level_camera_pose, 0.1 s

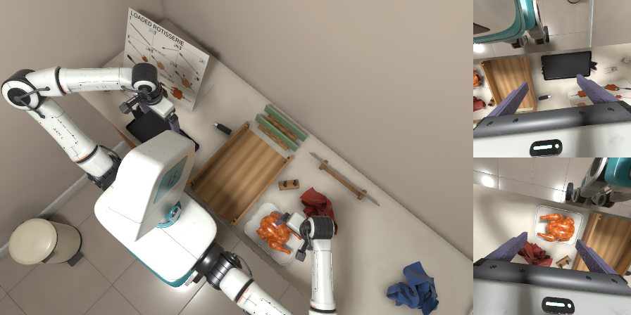R 296 1050 74, 0 100 0, -79 0 62, 128. L -182 932 443, 0 100 0, -79 0 62, 128. Base. Camera 1286, 8 94 32, 100 -9 0
R574763268500600500421500562128 L455733361500600500421500562128 B500500500

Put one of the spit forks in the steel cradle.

B500500565
